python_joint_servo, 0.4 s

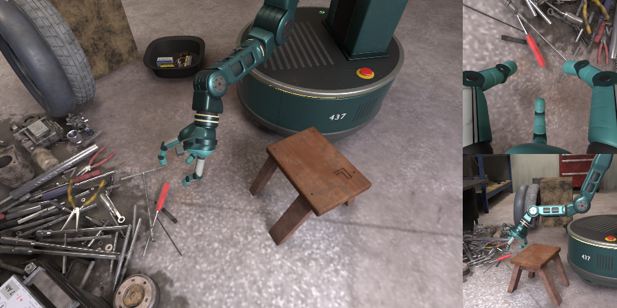R joints -44 16 73 25 -51 90, 469 359 126, 57 10 -81, 34 -93 12, 76, tips 0 -46 153, 40 23 153, -40 23 153. Torso joints 43. Camera 353 798 719, -4 -62 -79, -99 11 -4
arm.servo_j([-0.767, 0.280, 1.282, 0.444, -0.884, 1.568])
arm.gripper.move(0.076)
arm.move_thumb(0.000, -0.046, 0.153)
arm.move_index(0.040, 0.023, 0.153)
arm.move_middle(-0.040, 0.023, 0.153)
torso.move(0.043)

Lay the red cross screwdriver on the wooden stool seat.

arm.servo_j([-0.767, 0.276, 1.319, 0.433, -0.913, 1.586])
arm.move_middle(-0.041, 0.023, 0.153)
torso.move(0.013)
